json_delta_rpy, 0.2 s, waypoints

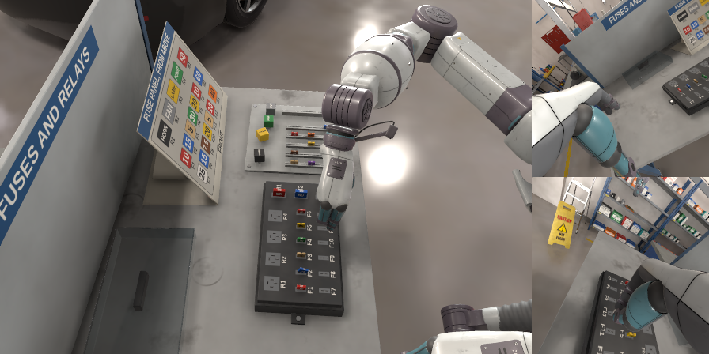R 606 -126 105, 2 9 -100, 26 96 9, 0, tips 21 46 153, 25 66 155, 9 56 79. L 501 247 288, 0 0 -100, -100 0 0, 119, tips 22 14 152, 30 -130 154, 6 -130 154. Camera 740 411 905, 1 -63 -77, -100 -4 1

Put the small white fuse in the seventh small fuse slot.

{"right": {"position": {"x": 6.9, "y": 96.8, "z": 0.5}, "rotation": {"roll": 0.4, "pitch": -0.3, "yaw": 0.0}, "thumb": {"thumb_x": 1.0, "thumb_y": 10.4, "thumb_z": -3.0}, "index": {"index_x": 2.2, "index_y": -10.0, "index_z": -3.0}, "middle": {"middle_x": 0.0, "middle_y": 0.1, "middle_z": 0.0}}, "left": {"position": {"x": 0.2, "y": -0.2, "z": 0.3}, "rotation": {"roll": -0.1, "pitch": -0.1, "yaw": 0.0}}}
